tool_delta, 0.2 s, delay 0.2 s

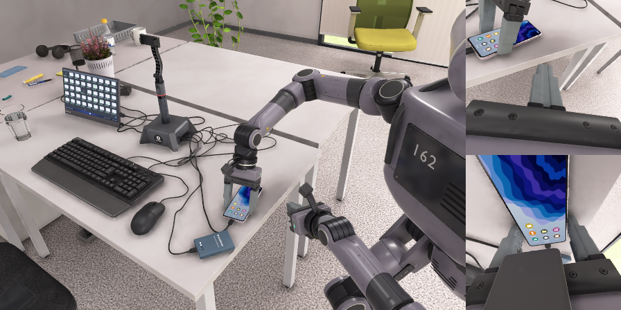R -6 735 785, -13 94 -31, 92 0 -40, 68. L 135 686 717, -32 44 84, 93 -1 36, 0. Camera 752, -2 58 82, 100 3 0

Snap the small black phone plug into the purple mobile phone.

R500511500487501466490 L500500500
